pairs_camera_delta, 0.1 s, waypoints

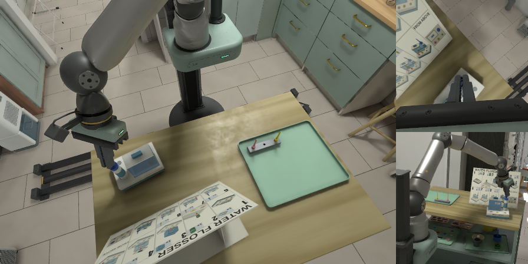R -223 74 507, -7 81 58, -95 -23 21, 3. Base. Camera 605, -5 -51 -86

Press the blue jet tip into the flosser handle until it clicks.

position x=+1 y=+0 z=+1 rotation rx=+0.7 ry=-0.7 rz=-0.4 grip=-3 | base forward=+0 left=-1 turn_left=+0.0
